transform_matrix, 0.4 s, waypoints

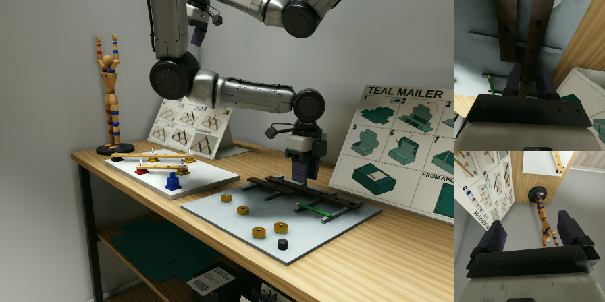R 494 237 396, 15 35 -93, -85 53 6, 94. L 113 -69 58, 0 0 -100, 62 -78 0, 31. Camera -702 146 336, 97 -3 -25, -3 -100 -1
right matrix: -0.512 -0.846 0.146 0.494 -0.775 0.529 0.345 0.237 -0.369 0.064 -0.927 0.396; gripper: 0.094
left matrix: 0.781 0.624 0.002 0.113 0.624 -0.781 0.000 -0.069 0.001 0.002 -1.000 0.058; gripper: 0.031

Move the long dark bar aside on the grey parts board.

left matrix: 0.781 0.625 0.002 0.112 0.625 -0.781 -0.001 -0.070 0.001 0.002 -1.000 0.031
